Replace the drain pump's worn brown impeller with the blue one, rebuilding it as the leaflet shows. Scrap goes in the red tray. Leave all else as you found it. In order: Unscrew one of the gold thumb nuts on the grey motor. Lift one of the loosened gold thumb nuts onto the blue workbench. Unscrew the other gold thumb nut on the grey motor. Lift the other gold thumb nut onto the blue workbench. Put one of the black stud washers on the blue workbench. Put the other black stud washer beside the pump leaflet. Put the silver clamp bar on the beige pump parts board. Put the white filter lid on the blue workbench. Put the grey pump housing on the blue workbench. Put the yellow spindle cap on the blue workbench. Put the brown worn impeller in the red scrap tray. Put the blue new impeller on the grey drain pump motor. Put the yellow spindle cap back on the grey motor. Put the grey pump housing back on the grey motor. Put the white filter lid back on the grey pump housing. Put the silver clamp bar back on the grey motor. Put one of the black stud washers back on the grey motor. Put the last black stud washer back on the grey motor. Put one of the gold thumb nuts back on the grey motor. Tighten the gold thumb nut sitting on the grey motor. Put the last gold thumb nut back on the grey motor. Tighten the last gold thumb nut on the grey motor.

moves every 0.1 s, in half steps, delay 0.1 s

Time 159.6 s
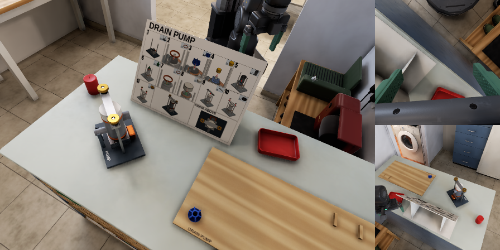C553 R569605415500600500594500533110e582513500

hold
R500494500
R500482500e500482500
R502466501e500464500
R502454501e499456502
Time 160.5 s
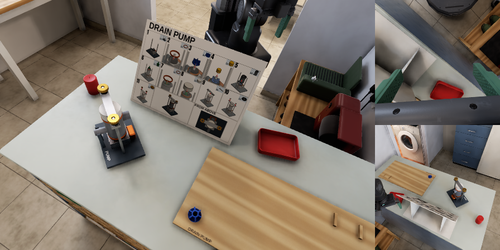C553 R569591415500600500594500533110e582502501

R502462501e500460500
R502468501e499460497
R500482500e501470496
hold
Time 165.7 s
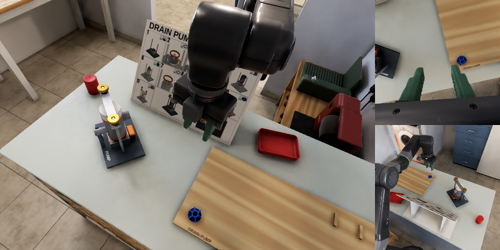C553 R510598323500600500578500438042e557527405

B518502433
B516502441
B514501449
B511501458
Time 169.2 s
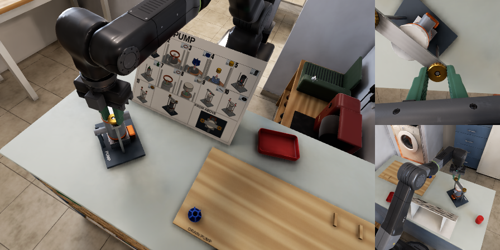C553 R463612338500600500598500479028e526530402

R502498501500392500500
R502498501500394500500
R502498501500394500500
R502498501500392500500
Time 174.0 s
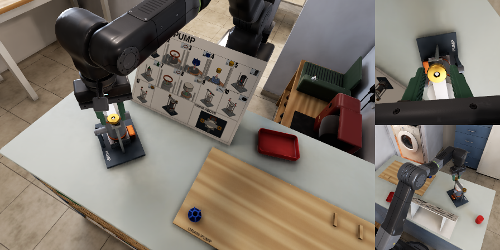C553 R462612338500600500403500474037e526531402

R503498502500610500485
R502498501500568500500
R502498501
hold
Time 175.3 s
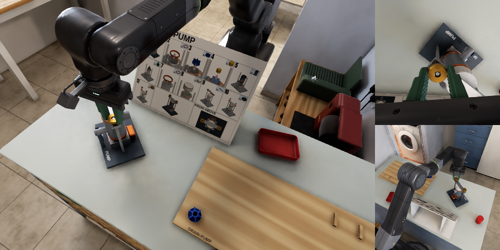C553 R463612338500600500401500512028e526531402

R501498503500382500500
R501498503500382500500
R501498503500382500500
R501498503500382500500
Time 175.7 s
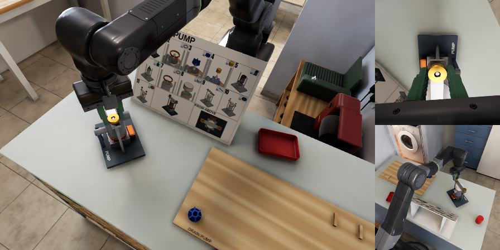C553 R463612338500600500421500438028e526530402

R501498503500382500500
R501498503500382500500
R500498500500382500500
R500498500500382500500
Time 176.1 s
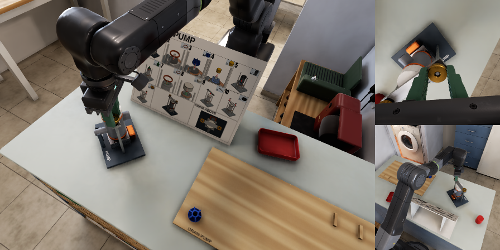C553 R463612338500600500510500401028e526530402

R500498500500382500500
R500498500500382500500
R500498500500382500500
R500498500500382500500
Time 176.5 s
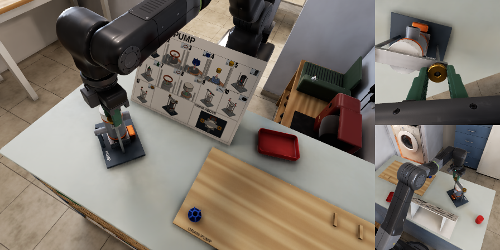C553 R463612338500600500584500446028e526530402

R500498500500382500500
R500498500498382499500
R502498501498382499500
R502498501500382500500
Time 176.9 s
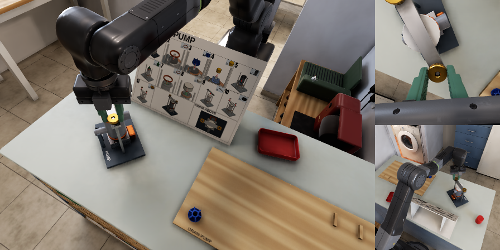C553 R462612338500600500595500532028e526530402

R502498501500382500500
R502498501500382500500
R502498501500382500500
R502498501500382500500
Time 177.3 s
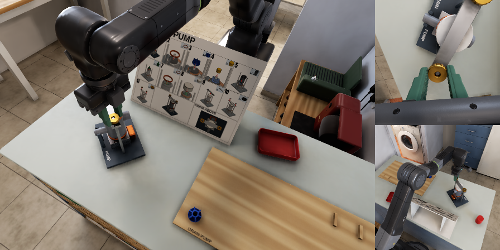C553 R462612338500600500534500594028e526530402

R502498501500382500500
R502498501500382500500
R502498501500390500515
R502498501500432500509
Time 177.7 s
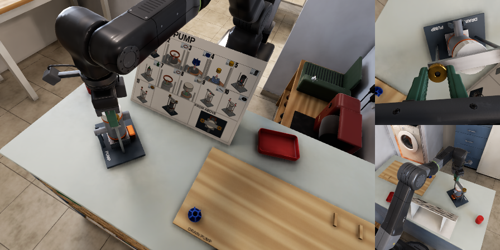C553 R462612338500600500458500591028e526530402

R502498501500476500500
hold
hold
hold
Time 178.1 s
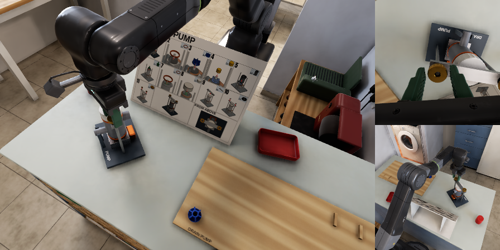C553 R462612338500600500432500574037e526530402

hold
hold
R503498502500550500500
R503498502500600500500
R502498501500616500500
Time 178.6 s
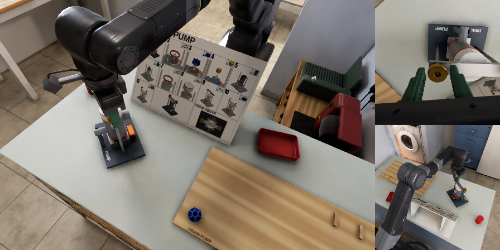C553 R463612338500600500454500589037e526530402

R502500501500618500500
R501500503500618500500
R501498503500618500500
R502498501500618500500
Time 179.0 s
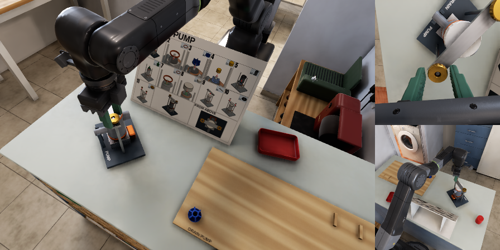C553 R462612338500600500550500587037e526530402

R502498501500618500500
R502498501500618500500
R502498501500618500500
R503498502500618500500
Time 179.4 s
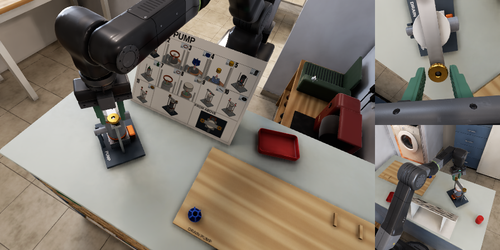C553 R462612338500600500597500526037e526530402

R503498502500618500500
R502498501500618500500
R502498501500618500500
R502500501500618500500
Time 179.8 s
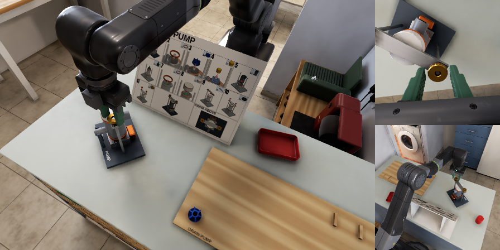C553 R462612338500600500580500440037e526530402

R502498501500618500500
R502498501500618500500
R503498502500618500500
R503498502500618500500
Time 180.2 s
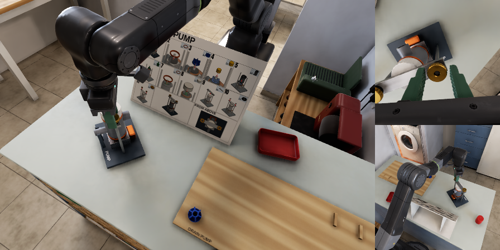C553 R462612338500600500492500400037e526530402

R501498503500618500500
R501498503500618500500
R502500501500618500500
R502498501500616500500
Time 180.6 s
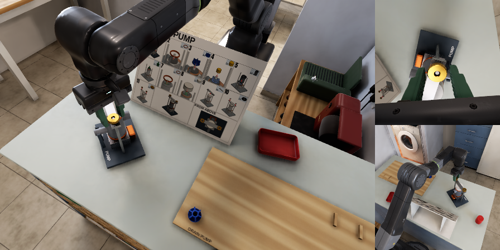C553 R462612338500600501417501444037e526531402

R502498501499616502500
R502498501499618502500
R503498502500610500485
R502498501500568500500
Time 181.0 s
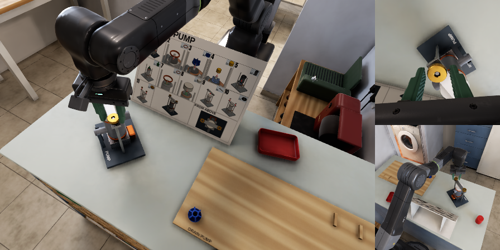C553 R462612338500600500402500518037e526530402

R502498501500524500500
hold
hold
hold
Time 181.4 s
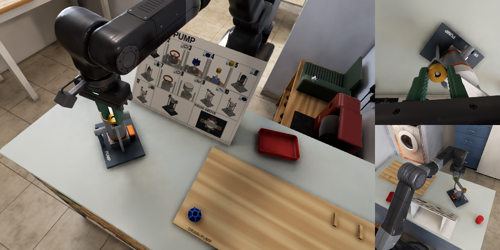C553 R462612338500600500407500537028e526530402

hold
R502498501500500500491
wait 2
R502498501500450500500
R502498501500400500500
R501498503500384500500
R501498503500382500500
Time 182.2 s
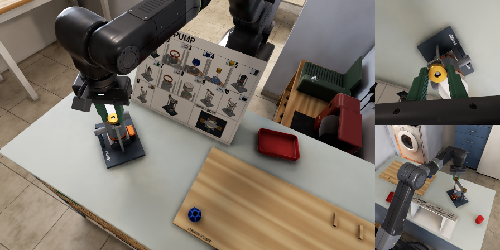C553 R463612338500600500401500490028e526531402

R501498503500382500500
R501498503500382500500
R501498503500382500500
R502498501500382500500
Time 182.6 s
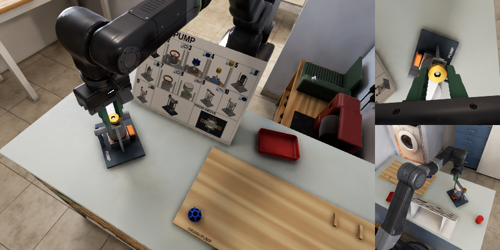C553 R463612338500600500456500410028e526530402

R502498501500382500500
R502498501500382500500
R499498502500382500500
R500498500500382500500
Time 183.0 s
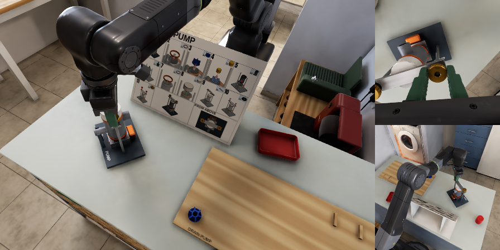C553 R463612338500600500542500409028e526530402

R500498500500382500500
R500498500500382500500
R500498500500382500500
R500498500500382500500
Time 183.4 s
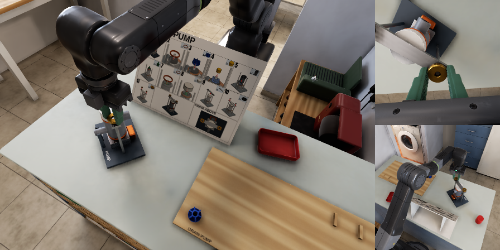C553 R463612338500600500597500476028e526530402

R500498500498382499500
R502498501498382499500
R502498501500382500500
R502498501500382500500
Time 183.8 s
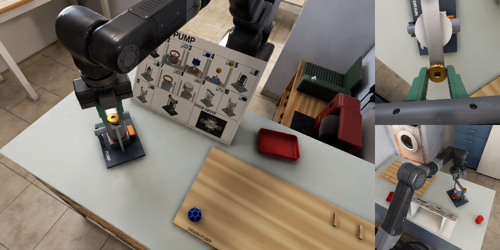C553 R462611338500600500579500561028e526530402

R502498501500382500500
R502498501500382500500
R502498501500382500500
R502498501500382500500
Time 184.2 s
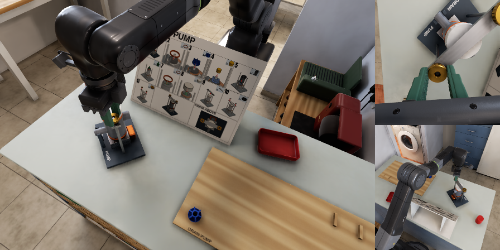C553 R462611338500600500502500600028e526530402

R502498501500382500500
R502498501500390500515
R502498501500432500509
R502498501500476500500
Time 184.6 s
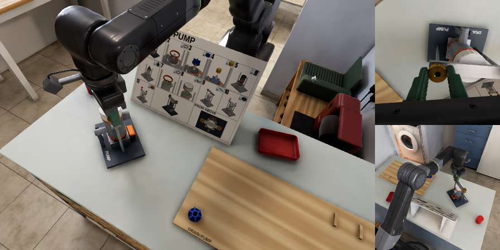C553 R462611338500600500434500575028e526530402

hold
hold
hold
hold
hold
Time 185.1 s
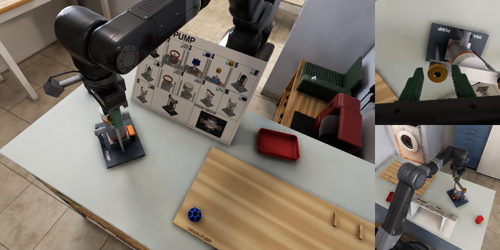C553 R462611338500600500433500574043e526530402

hold
hold
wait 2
R503498502500550500500
R502498501500600500500
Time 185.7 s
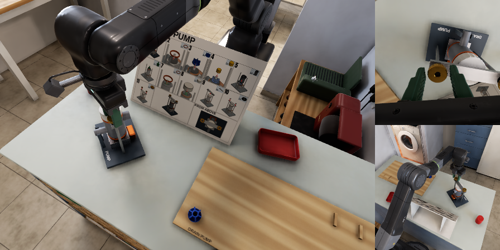C553 R462611338500600500445500583037e526530402

R502498501500616500500
R501500503500618500500
R502498501500618500500
R502498501500618500500
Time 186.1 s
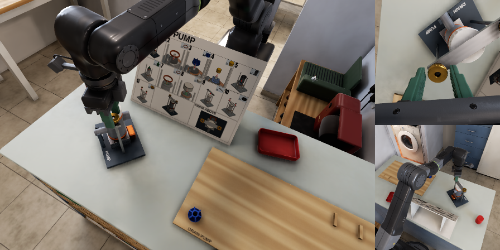C553 R462612338500600500519500598037e526530402

R503498502500618500500
R503498502500618500500
R502498501500618500500
R502498501500618500500
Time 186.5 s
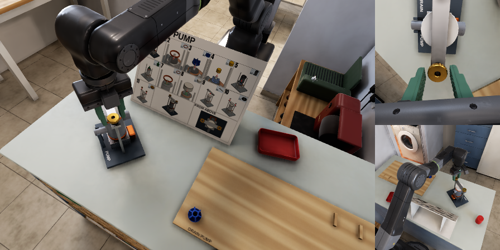C553 R462611338500600500593500536037e526530402

R502498501500618500500
R502498501500618500500
R502500501500618500500
R501500503500616500500
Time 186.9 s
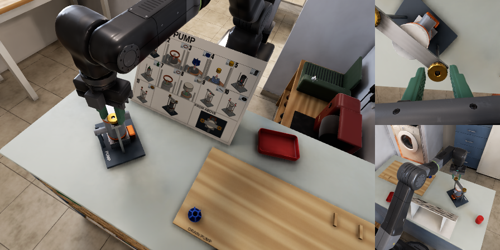C553 R462611338500600500586500450037e526530402

R502498504500616500500
R503498502500618500500
R502498501500618500500
R502498501500618500500
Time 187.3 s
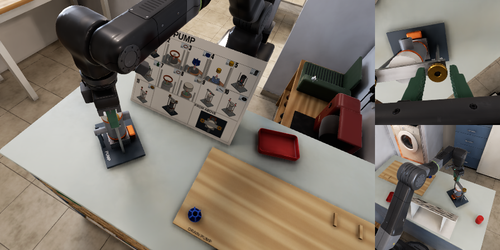C553 R463611338500600500526500403037e526530402

R502498501500618500500
R502498501500618500500
R502498501500618500500
R502498501500618500500
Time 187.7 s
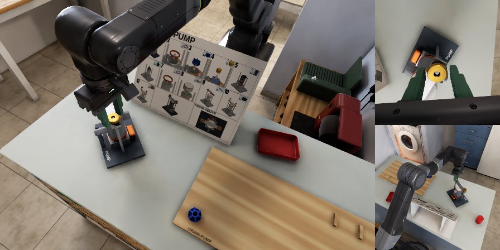C553 R462611338500600501441501419037e526530402

R503498502499618502500
R503498502499618502500
R502498501500618500500
R501500503500610500485
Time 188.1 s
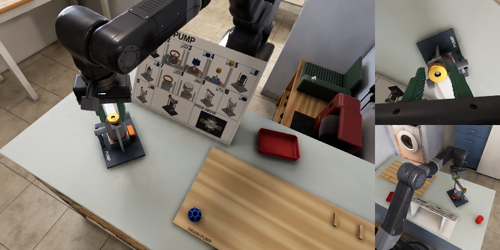C553 R463611338500600500400500496037e526530402

R501500503500568500500
hold
hold
R502498501500500500500
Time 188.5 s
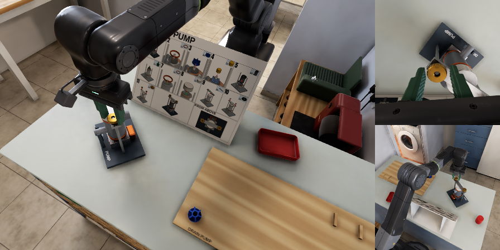C553 R462611338500600500407500536032e526530402

R502498501
hold
hold
R502498501499450502490
R502498501499400502500
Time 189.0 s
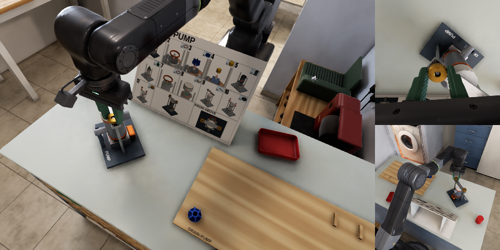C553 R463611338500600500405500532029e526530402

R502498501500384500500
R502498501500384500500
R502498501500382500500
R502498501500382500500
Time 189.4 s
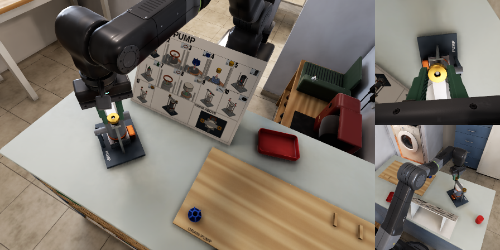C553 R463611338500600500421500438029e526530402

R502498501500382500500
R502498501500382500500
R502498501500382500500
R502498501500382500500
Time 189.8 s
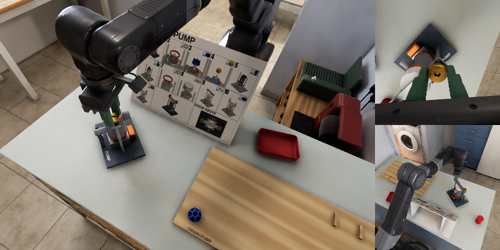C553 R463611338500600500499500400029e526530402

R502498501500382500500
R502498501500382500500
R502498501500382500500
R502498501500382500500
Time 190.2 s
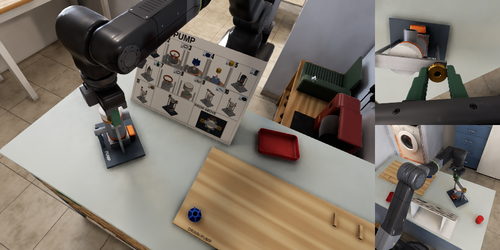C553 R463611338500600500570500428029e526530402

R502498501500382500500
R502498501500382500500
R502498501500382500500
R502498501500382500500
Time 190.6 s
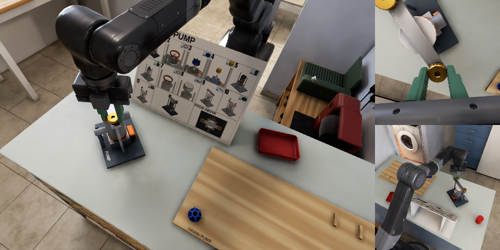C553 R463611338500600500598500521029e526530402

R502498501500382500500
R502498501500382500500
R502498501500382500500
R502498501500382500500
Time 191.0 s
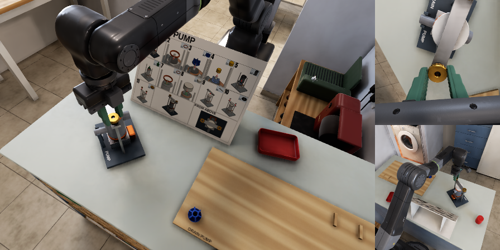C553 R463611338500600500554500584029e526530402

R502498501500382500500
R502498501500382500500
R502498501500382500500
R502498501500390500515
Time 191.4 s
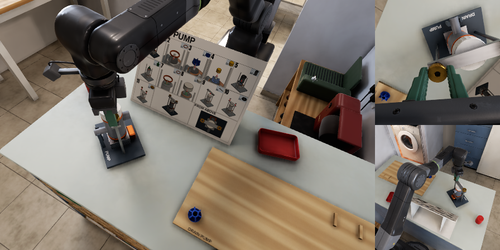C553 R463611338500600500469500595029e526530402

R502498501500432500509
R502498501500476500500
hold
hold
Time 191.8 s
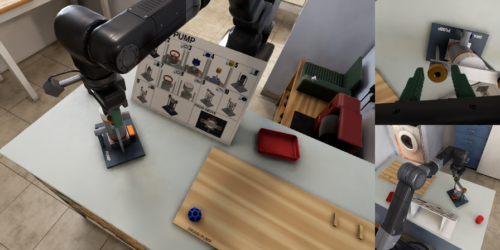C553 R462611338500600500432500574038e526530402

hold
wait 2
R502498501500550500500
R502498501500600500500
R501498503500616500500
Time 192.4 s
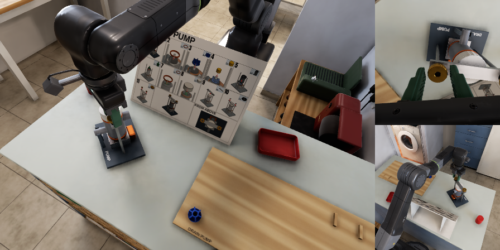C553 R462611338500600500445500583038e526530402

R501498503500618500500
R503498502500618500500
R503498502502618501500
R502498501502618501500
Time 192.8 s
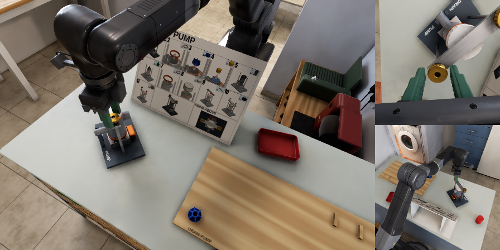C553 R462611338500600500540500592038e526530402

R502498501500618500500
R502498501500618500500
R502498501500618500500
R502500501500618500500
